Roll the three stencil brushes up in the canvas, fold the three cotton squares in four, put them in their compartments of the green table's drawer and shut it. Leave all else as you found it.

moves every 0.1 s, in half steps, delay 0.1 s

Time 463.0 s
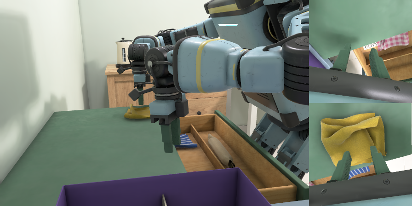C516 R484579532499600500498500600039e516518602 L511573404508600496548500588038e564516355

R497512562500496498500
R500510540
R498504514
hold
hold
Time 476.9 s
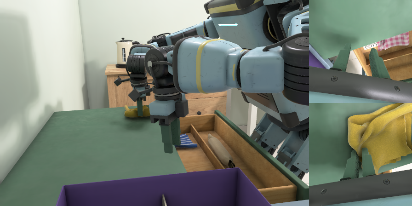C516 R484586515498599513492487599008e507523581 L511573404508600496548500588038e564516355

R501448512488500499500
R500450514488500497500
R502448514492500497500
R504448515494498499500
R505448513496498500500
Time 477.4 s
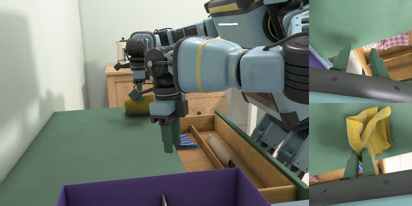C516 R484571519500600503492497600008e509516589 L511573404508600496548500588038e564516355

R507448511496498498500
R519438496497496494500e496468504
R534432482499496488500
R548452463502498486500
R560478452504500484500
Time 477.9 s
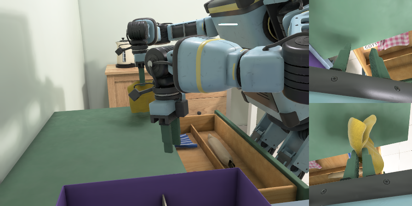C516 R489555519504600500489500599008e508509592 L511573404508600496548500588038e564516355

R564492449504500484500
R562494449502500484500
R564502449500500486500
R564508451501500488500
R564512449501500490500
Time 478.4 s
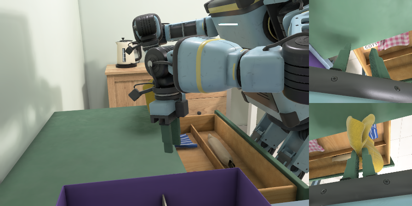C516 R505552506518598502489500599008e503510580 L511573404508600496548500588038e564516355

R560514450501500492500
R553522462501500494500e494512463
R545528475500500496500
R540530480
R538536482
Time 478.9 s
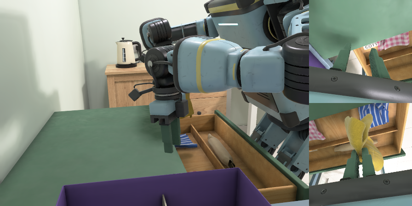C516 R521557495524597503489499599008e501514568 L511573404508600496548500588038e564516355

R528556487498500504500
R515574492499500510500
R506578497499500512500
R502568498498500514500
R500540500
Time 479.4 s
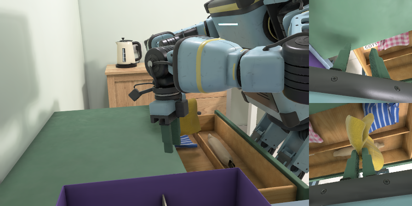C516 R527573492519598503489500599008e503523565 L511573404508600496548500588038e564516355

hold
hold
R498500500
hold
hold
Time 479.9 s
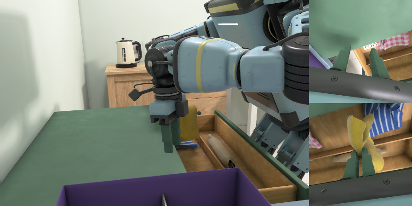C516 R527578492516599502489500599008e504525565 L511573404508600496548500588038e564516355

hold
hold
hold
hold
hold
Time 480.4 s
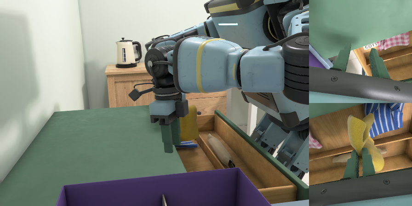C516 R527578491516599502489500599008e504525565 L511573404508600496548500588038e564516355

hold
hold
hold
hold
hold
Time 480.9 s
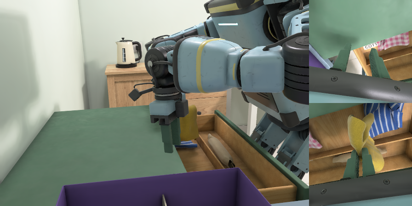C516 R527578491516599502489500599008e504525565 L511573404508600496548500588038e564516355

hold
hold
hold
hold
hold
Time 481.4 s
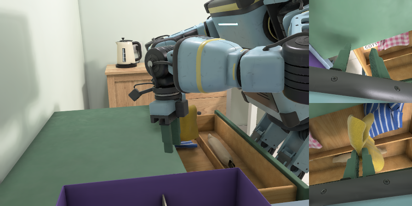C516 R527578491516599502489500599008e504525565 L511573404508600496548500588038e564516355

hold
hold
hold
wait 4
R495538493499500510500
R489572487498500520500
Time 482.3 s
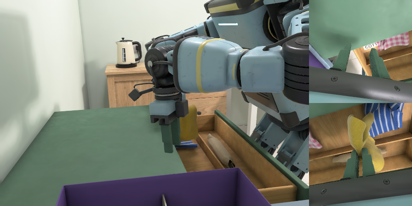C516 R527578491516599502489500599008e504525565 L511573404508600496548500588038e564516355

R495576475498500518500
R500560466499500512500e506524464
R502548462499500508500
R502536462497498508500
R504534464
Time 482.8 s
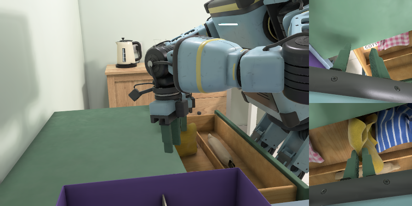C516 R526595484503600501489499599008e506533558 L511573404508600496548500588038e564516355

R504534462500500504500
R505536458
R505540454500500502500
R505542454
R505542454
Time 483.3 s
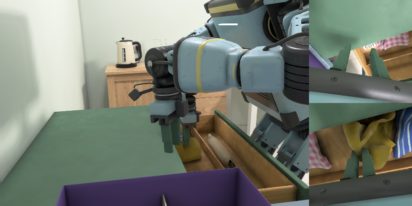C516 R527605473500600501489499599008e509539546 L511573404508600496548500588038e564516355

R505536458e515512457
R504530462
R504526464
R504524468
R502514480
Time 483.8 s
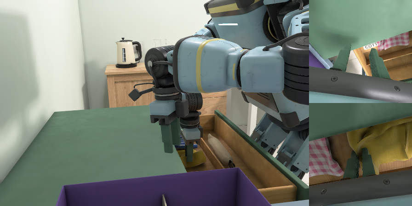C516 R529615462500600501489499599008e514543535 L511573404508600496548500588038e564516355

hold
hold
hold
R500502500
R500506500
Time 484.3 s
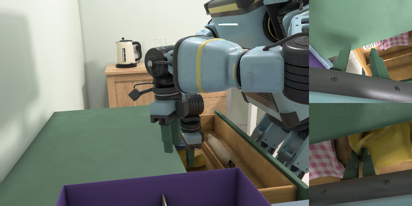C516 R529617460500600500489500599008e516544533 L511573404508600496548500588038e564516355

R500510500500500500510
R500508496
R501504490500500500514
R501500488
R503500488500500500508
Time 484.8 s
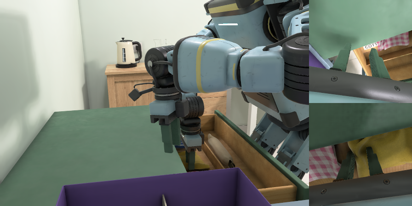C516 R529618459500600500489500599028e517545531 L511573404508600496548500588038e564516355

R501500490
R501496492
R501476494
R502454500
R506446515500500496500e478476520
